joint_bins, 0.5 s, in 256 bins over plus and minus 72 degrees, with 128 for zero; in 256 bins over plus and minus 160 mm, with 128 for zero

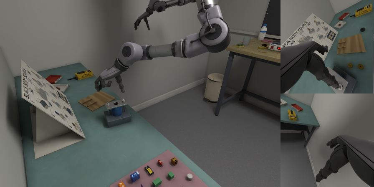R joints -30 67 126 29 -49 45, 402 -424 293, 0 0 -100, 100 0 0, 96, tips 15 -12 123, 26 105 124, 5 106 125, -16 106 122, -40 102 103. L joints -32 37 113 12 -41 32, 346 429 163, 5 0 -100, -99 -12 -5, 96, tips 15 13 123, 26 -105 125, 5 -106 126, -11 -40 66, -27 -38 59. Torso joints 781. Base. Camera 14 1092 564, 23 -83 -51, -97 -26 -2

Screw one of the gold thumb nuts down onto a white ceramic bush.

128 128 128 128 128 128 255 128 128 128 128 128 128 128 128 128 128 128 128 128 128 128 137 104 121 123 122 108 196 128 114 130 126 139 129 128 139 128 128 128 128 128 128 128 128 128 128 128
